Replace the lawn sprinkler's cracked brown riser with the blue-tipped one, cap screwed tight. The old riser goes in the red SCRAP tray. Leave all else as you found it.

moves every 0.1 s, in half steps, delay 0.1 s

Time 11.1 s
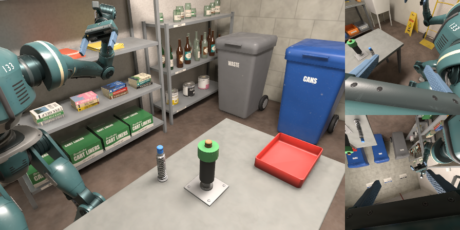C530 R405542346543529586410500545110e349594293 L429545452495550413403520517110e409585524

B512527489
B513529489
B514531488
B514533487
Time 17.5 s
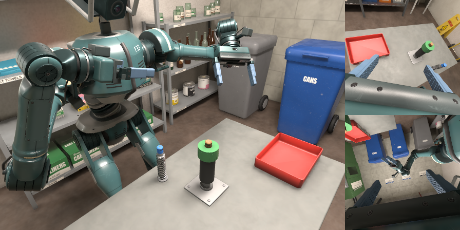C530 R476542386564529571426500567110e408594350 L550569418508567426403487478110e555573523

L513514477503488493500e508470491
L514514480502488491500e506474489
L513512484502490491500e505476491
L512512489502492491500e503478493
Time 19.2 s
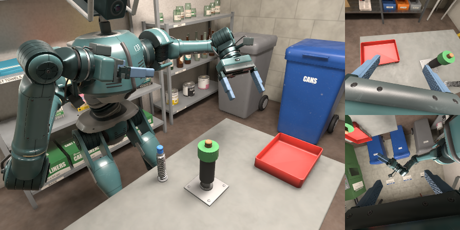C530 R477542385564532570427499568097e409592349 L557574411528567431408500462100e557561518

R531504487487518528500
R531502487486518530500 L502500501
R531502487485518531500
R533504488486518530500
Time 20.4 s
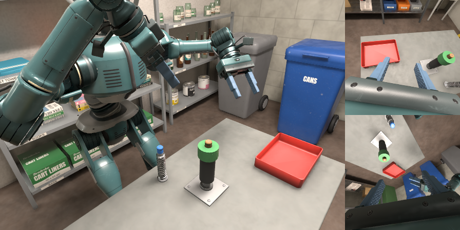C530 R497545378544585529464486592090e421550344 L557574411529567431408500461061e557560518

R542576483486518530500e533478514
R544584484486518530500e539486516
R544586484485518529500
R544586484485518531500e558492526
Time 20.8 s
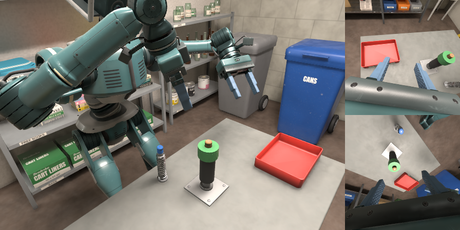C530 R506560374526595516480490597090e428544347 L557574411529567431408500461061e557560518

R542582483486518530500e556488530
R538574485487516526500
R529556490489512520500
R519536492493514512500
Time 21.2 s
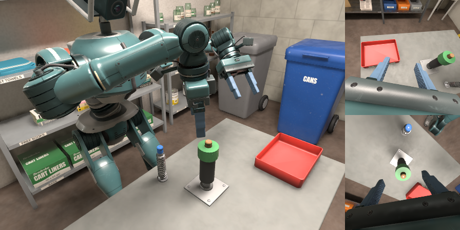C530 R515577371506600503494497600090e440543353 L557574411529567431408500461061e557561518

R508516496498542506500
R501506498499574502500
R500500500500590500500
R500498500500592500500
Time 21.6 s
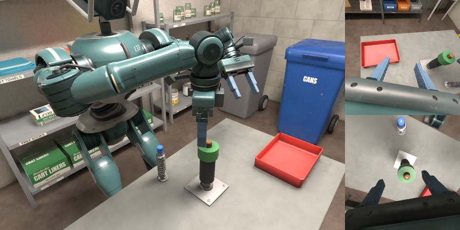C530 R517582370500600500524500597090e445544355 L557574411529567431408500461061e557561518

R500500500500594500500
R500500500500594500500
R500500500501594498500
R500500500501594498500
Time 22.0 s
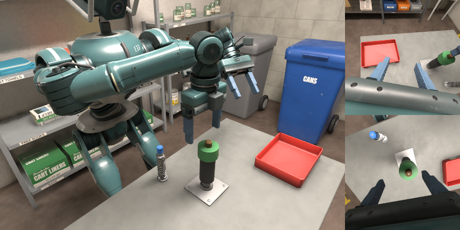C530 R517582370500600500580500560090e445543355 L557574411529567431408500461061e557561518

R500500500500594500500
R500500500502588501500
R502500501502556501500
R500500500500522500500
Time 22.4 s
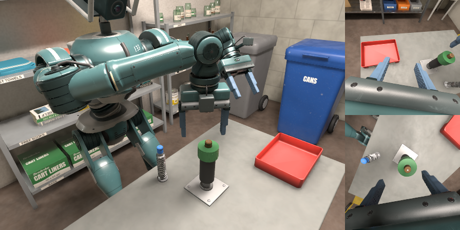C530 R517582370500600500600500497090e444543355 L557574411529567431408500461061e557561518

hold
hold
R504508501500502500490
R507518503500506500500
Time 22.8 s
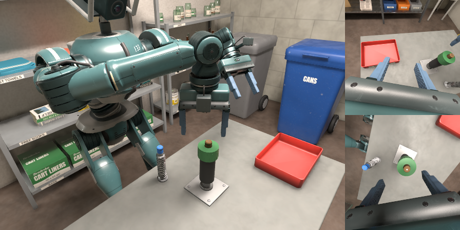C530 R517582370500600500599500487090e444542355 L557574411529567431408500461061e557561518

R512536507500510500500
R517548508500514500500
R517552508500514500500
R512552507500514500500
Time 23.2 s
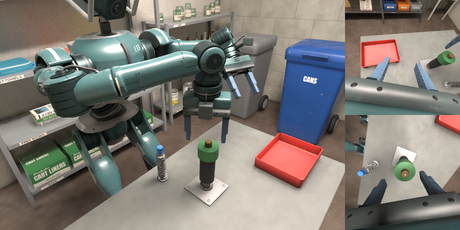C530 R520589372500600500598500480080e446546356 L557574411529567431408500461061e557561518

R507548503500512500500
R502544501500508500500
R500530500500504500500
R500520500500504500500
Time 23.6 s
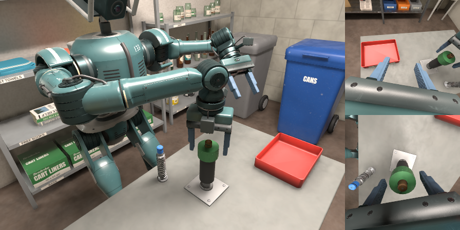C530 R521599373500600500596500472080e447550356 L557574411529567431408500461061e557561518

hold
R500504500
hold
R500500500500500500460
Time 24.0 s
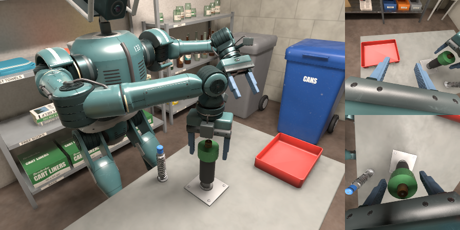C530 R521602373500600500596500471080e447552356 L557574411529567431408500461061e557561518

R500498500500500500460
R500498500500500500460
R500500500500500500460
R500500500500500500460
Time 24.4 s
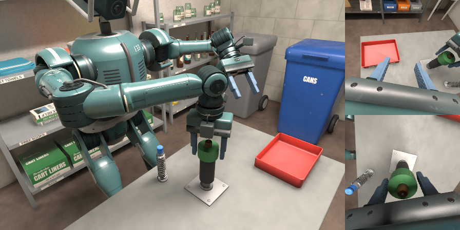C530 R521602373500600500596500471061e447552356 L557574411529567431408500461061e557561518

R500500500500500500490
R500500500500500500490
R500500500500500500490
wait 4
R500500500500454500500
R500500500500406500500
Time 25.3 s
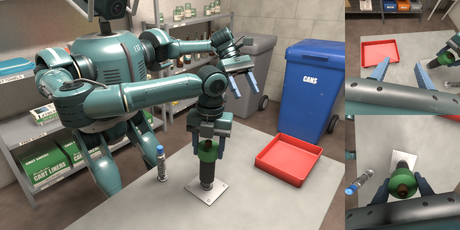C530 R521602373500600500596500473057e447552356 L557574411529567431408500461061e557561518

R500500500500386500500
R500498500500386500500
R501498498500384500500
R503498500498384499500
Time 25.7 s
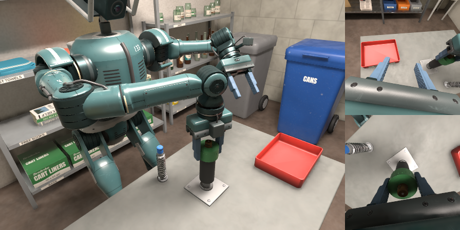C530 R521601373500600500586500551057e447552356 L557574411529567431408500461061e557561518

R503498500498386499500
R503498500498386499500
R503498500498386499500
R504498501498386499500
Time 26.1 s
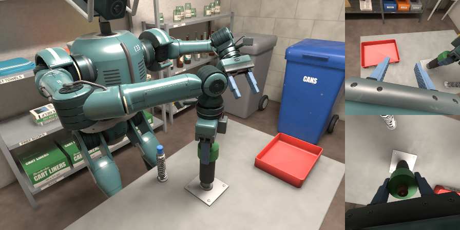C530 R521601372500600500520500598057e447553356 L556574411529567431408500461061e557561518

R503496503498386499500
R503496503498384499500
R503496503498384499500
R505496504501384498500
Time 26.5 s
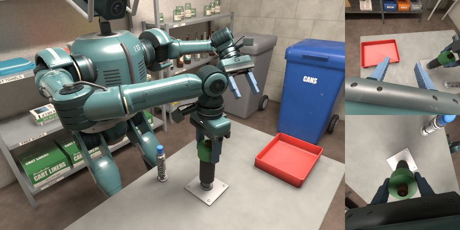C530 R521601372499600500441500581057e447553356 L557574411529567431408500461061e557561518

R503496505501386498500
R503496505500386497500
R503496505501384498500
R501494506501384498500
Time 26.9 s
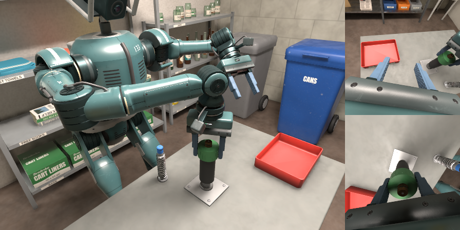C530 R521601372499600500401499511057e448553356 L557574411529567432408500461061e557561518

R501494506501386498500
R501494506501386498500
R501494506501384498500
R501494506500386500500
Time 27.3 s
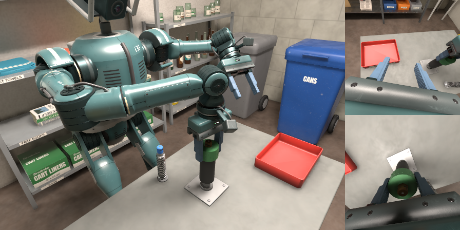C530 R521601372500600500425499434057e448553356 L557574411529567432408500461061e557561518

R499494504500386500500
R499494504500392500500
R497494503500430500500
R497494503
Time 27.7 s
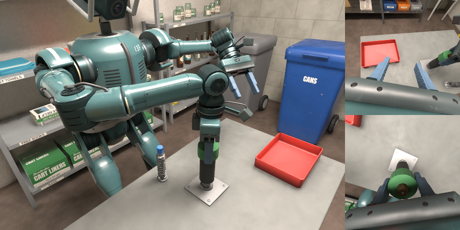C530 R522601372500600500494500400057e448554356 L557574411529567431408500461061e557561518

hold
hold
R497494503500546500512
R497494503500592500500
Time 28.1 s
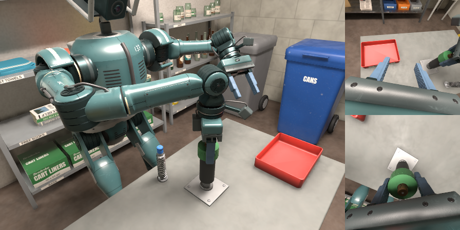C530 R522601372500600500495500400057e448554356 L557574411529567431408500461061e557561518

R499496502501612498500
R500502500501614498500
R501502498502614501500
R500500500502614501500
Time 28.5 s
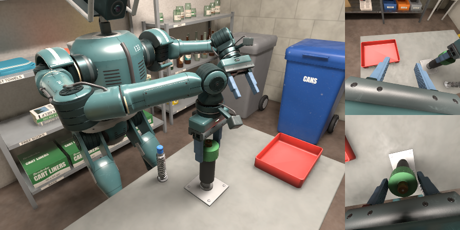C530 R521600373500600500425500434069e447553356 L557574411529567431408500461061e557561518

R500500500500614500500
R500500500500614500500
R500502500500616500500
R500500500500614500500e500494500
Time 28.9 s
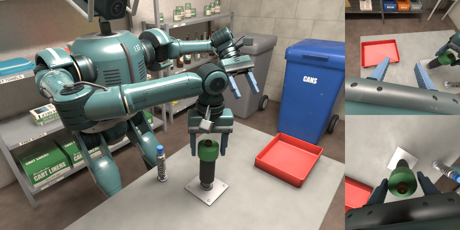C530 R521600372500600500401500512069e448553356 L557574411529567431408500461061e557561518

R500500500500614500500
R500500500500614500500
R498502499500614500500
R498502499500614500500
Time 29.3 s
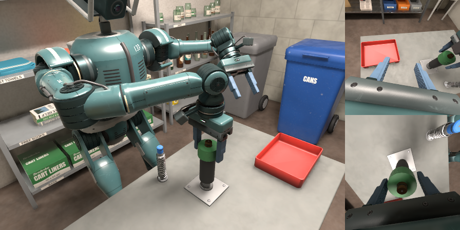C530 R521601372500600500442500581069e448553356 L557574411529567431408500461061e557560518

R500500500500614500500
R500500500500614500500
R500500500500614500500
R500502500500614500500
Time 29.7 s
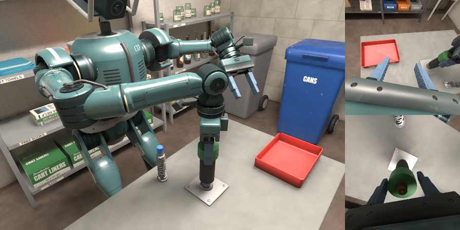C530 R521601372500600500521500598069e448552356 L557574411529567431408500461061e557560518

R500502500500614500500
R500500500500614500500
R500500500500614500500
R500500500500614500500
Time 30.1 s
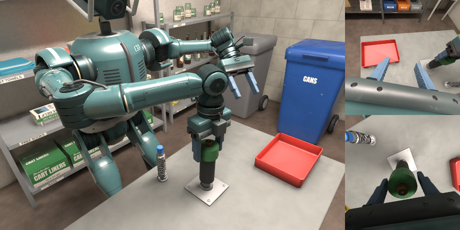C530 R521601372500600500587500550069e448552356 L557574411529567431408500461061e557560518

R500500500500614500500e497488500
R500500500500606500500
R500500500500568500500
hold
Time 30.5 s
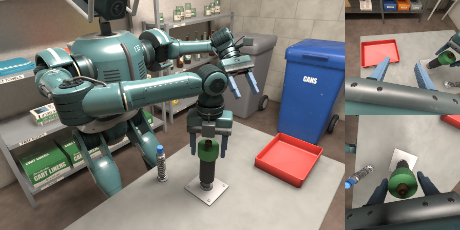C530 R521601372500600500597500475069e447551356 L557574411529567431408500461061e557561518

R500500500500504500500
R500500500500500500460
R500500500500500500460
R500500500500500500460
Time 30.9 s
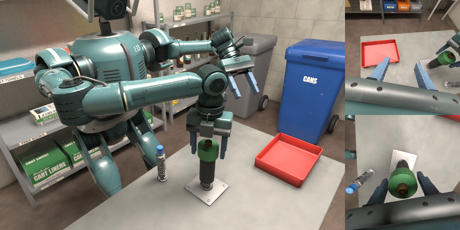C530 R521601372500600500596500470064e447550356 L557574411529567431408500461061e557561518

R500500500500500500460
R500500500500498500490
R500500500500498500490
R500500500500492500490
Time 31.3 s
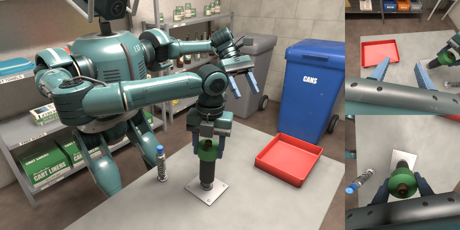C530 R521601372500600500596500471056e447550356 L557574411529567431408500461061e557561518

R500500500500454500500
R500500500500412500500
R500500500500392500500
R500500500500388500500
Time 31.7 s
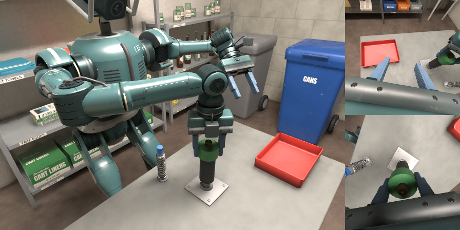C530 R521601372500600500599500513056e447551356 L557574411529567431408500461061e557561518

R500498500500386500500
R500498500500384500500
R500498500500386500500
R500498500500386500500
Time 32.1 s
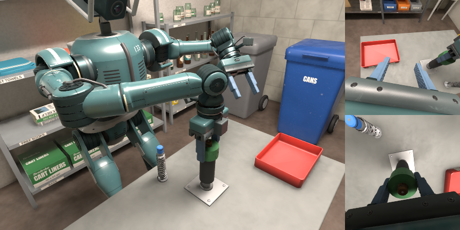C530 R521601372500600500557500582056e447552356 L557574411529567431408500461061e557561518

R500498500500386500500
R500498500500386500500
R500498500500386500500
R500496500500384500500
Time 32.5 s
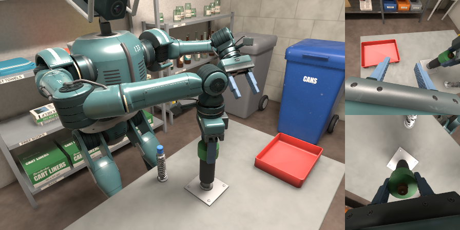C530 R521601372500600500479500598056e447552356 L557574411529567431408500461061e557561518

R500496500500384500500
R502496501500386500500
R502496501500386500500
R500496500500386500500
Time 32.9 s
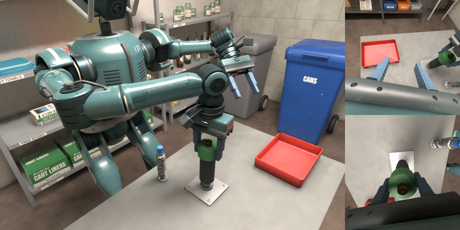C530 R521601372499600500413499549056e448553356 L557574411529567431408500461061e557561518

R500496500500386500500
R499496502500386500500
R499494502501386498500
R499494502501386498500
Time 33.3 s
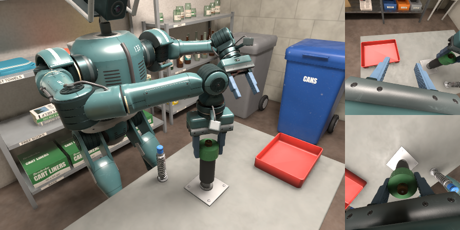C530 R521600372499600500405499469056e448553356 L557574411529567431408500461061e557561518

R499494502500386500500
R499494502500384500500
R499494502501384498500
R499494502500392500500
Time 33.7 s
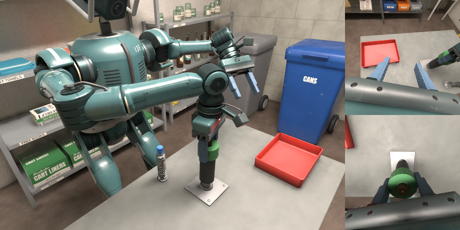C530 R521600372500600500459500409056e448553356 L557574411529567431408500461061e557561518

R499494502500432500500
R499494502501474498500
hold
hold
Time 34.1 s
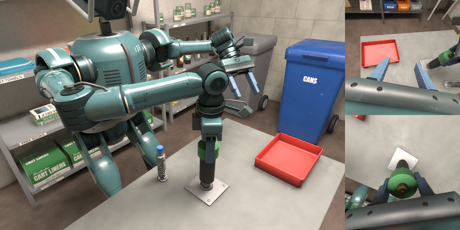C530 R521600372500600500498500400056e448553356 L557574411529567431408500461061e557561518

R499494502500546500513
R499494502500592500500
R500496500501614498500
R498502499501616498500
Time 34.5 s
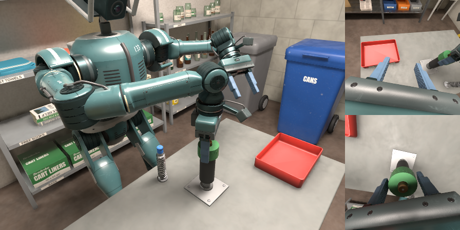C530 R521599372500600499458499409069e448553356 L556574411529567431408500461061e557561518

R498502499500614500500
R500502500502614501500
R502500501500614500500
R500502500500614500500
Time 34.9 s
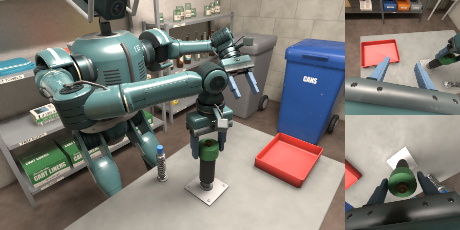C530 R521600372500600500404500471069e448553356 L557574411529567431408500461061e557561518

R500500500500614500500
R500500500501616498500
R500500500501614498500
R500500500500614500500
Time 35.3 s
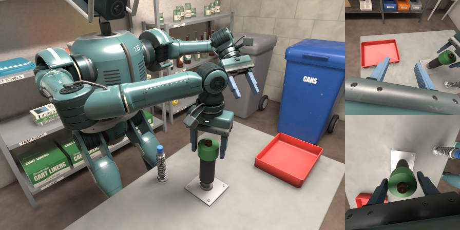C530 R521600372500600500414500551069e448553356 L557574411529567431408500461061e557561518

R500500500500614500500e502488501
R500500500500614500500
R498500499500614500500
R500500500500614500500
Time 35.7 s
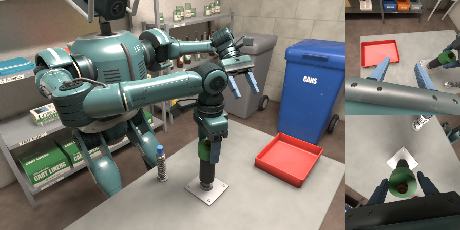C530 R521600372500600500479500598069e447551356 L557574411529567431408500461061e557561518

R500500500500614500500
R500500500500614500500
R500502500501614498500
R500502500501614498500
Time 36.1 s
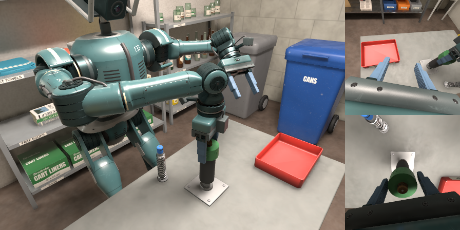C530 R521600372500600500558500581069e447551356 L557574411529567431408500461061e557561518

R500502500502614501500
R500500500502616501500
R500500500500616500500
R500500500500606500500
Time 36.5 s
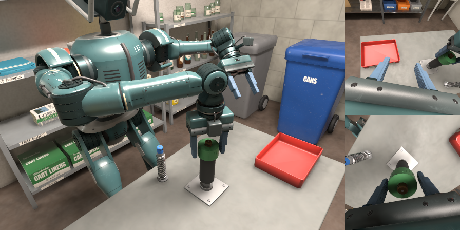C530 R521600372500600500599500511069e447551356 L557574411529567431408500461061e557561518

R500500500500566500500
R500500500500526500500
hold
R500500500500500500460
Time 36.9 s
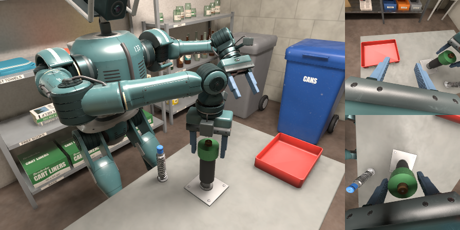C530 R521600372500600500596500470069e447550356 L557574411529567431408500461061e557561518

R500500500500498500460
R500500500500500500460
R500500500500500500460
R500500500500492500490
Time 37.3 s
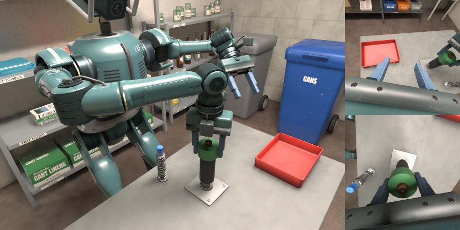C530 R521600372500600500596500470057e447550356 L557574411529567431408500461061e557561518

R500498500500454500490
R500498500500412500490
R500498500500390500500
R500498500499386502500
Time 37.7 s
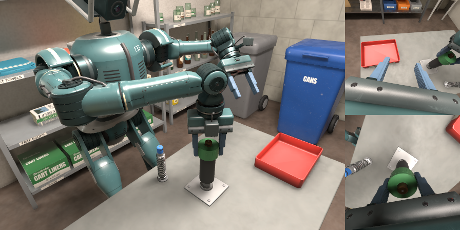C530 R521600372500600500599500513057e447551356 L557574411529567431408500461061e557561518

R500498500500386500500
R500498500500386500500
R500498500498386499500
R500496500498386499500
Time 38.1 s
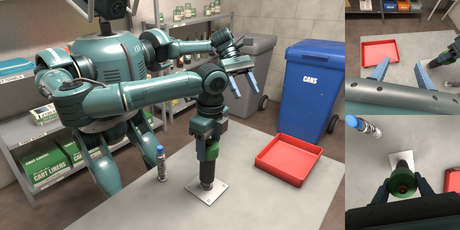C530 R521600372500600501558500582057e447551356 L557574411529567431408500461061e557561518

R500496500498386499500
R500496500498384499500
R500496500498386499500
R500496500498386499500
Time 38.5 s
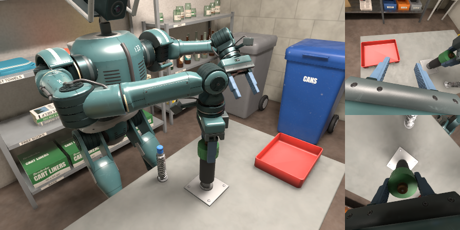C530 R521600372499600500478499598057e448552356 L557574411529567431408500461061e557561518

R500496500498386499500
R500496500498384499500
R500494500500386497500
R500494500500386497500
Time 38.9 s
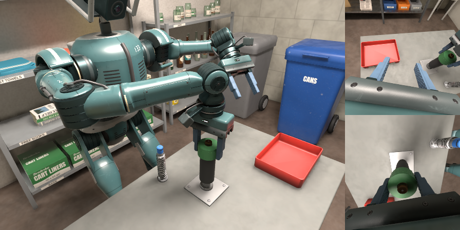C530 R521600372499600500413499549057e448552356 L557574411529567431408500461061e557561518

R500494500500386497500
R500494500500384497500
R500494500501386498500
R500494500501386498500
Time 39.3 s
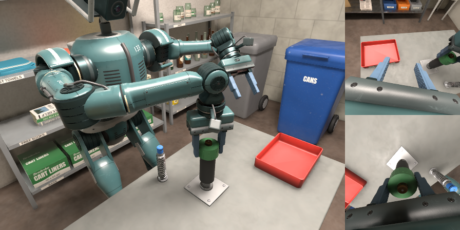C530 R521600372499600500405499469057e448553356 L557574411529567431408500461061e557561518

R500494500501386498500
R500492500501386498500
R500492500501386498500
R500492500501392498500
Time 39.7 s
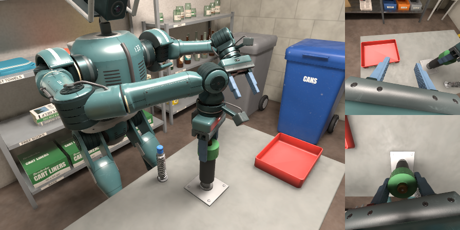C530 R521600372500600500459499409057e448553356 L557574411529567431408500461061e557561518

R500492500501432498500
R500492500501474498500
hold
hold
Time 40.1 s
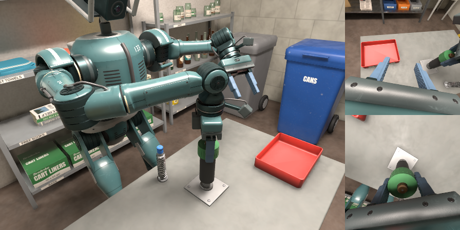C530 R521600372500600500498500400057e448553356 L557574411529567431408500461061e557561518

R500492500501544498512
R500494500501588498500
R499496502501606498500
R499504502502606501500
